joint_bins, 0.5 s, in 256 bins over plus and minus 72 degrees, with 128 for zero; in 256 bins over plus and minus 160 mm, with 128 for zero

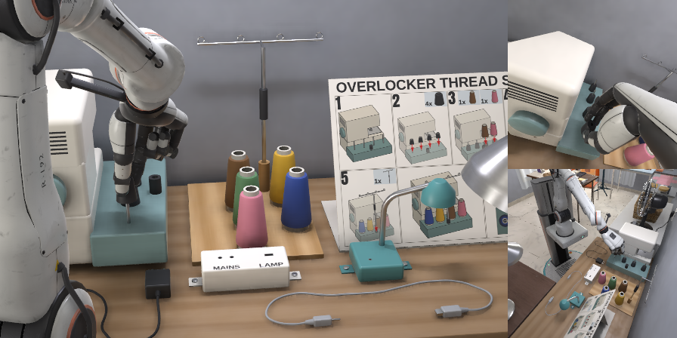R joints 0 0 124 34 28 -45, 585 102 142, -2 23 -97, 99 16 2, 18, tips 21 47 176, 34 85 178, 8 88 178, -14 61 79, -31 59 72. Torso joints 470. Base. Camera -580 -394 746, 88 21 -43, 23 -97 -1

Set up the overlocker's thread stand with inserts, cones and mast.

128 135 132 150 119 109 6 128 128 128 127 127 128 129 127 127 128 128 128 128 128 128 128 128 128 128
